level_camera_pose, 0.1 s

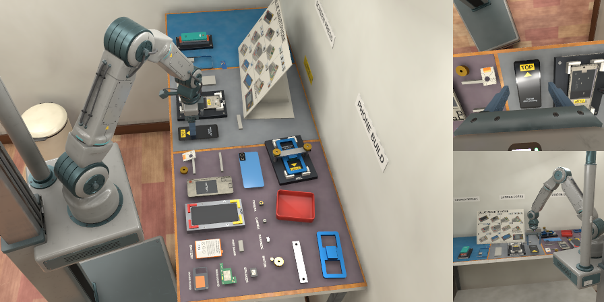R -118 1171 1059, 0 100 1, -11 -1 99, 82. Base. Camera 1238, 0 78 62, 100 0 0
R470793515500600501489499599082 B500500500

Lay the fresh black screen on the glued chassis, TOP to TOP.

R470797515500600501489499599082
